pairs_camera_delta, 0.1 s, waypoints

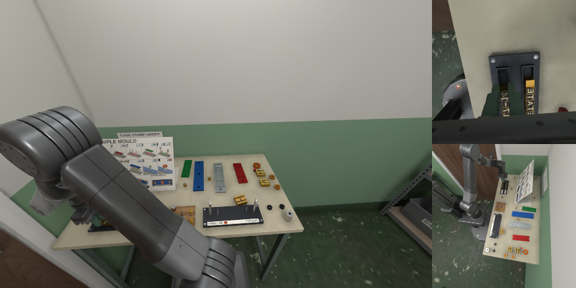R -495 327 648, 0 83 56, -7 -56 82, 12. Base. Camera 678, 0 -83 -56

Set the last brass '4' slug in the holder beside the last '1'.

position x=+1 y=+8 z=+5 rotation rx=-0.5 ry=-0.2 rz=+0.1 grip=-12 | base forward=+0 left=+0 turn_left=+0.0
